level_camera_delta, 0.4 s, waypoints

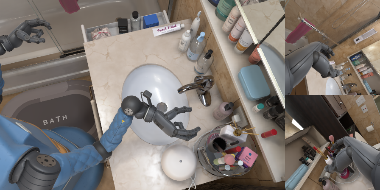R 182 869 192, 95 19 25, 27 -7 -96, 60, tips 17 9 124, 27 85 125, 6 85 124, -13 40 67. L -381 864 542, 99 1 -14, -14 -12 -98, 54, tips 17 -11 124, 27 -82 125, 6 -82 124, -13 -40 67. Camera 1172, 1 95 31, 100 -1 0

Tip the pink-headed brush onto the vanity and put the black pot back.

R520559466507551519501t500500500i500500500m500500500r500500500 L500500500500500500501t500500500i500500500m500500500r500500499
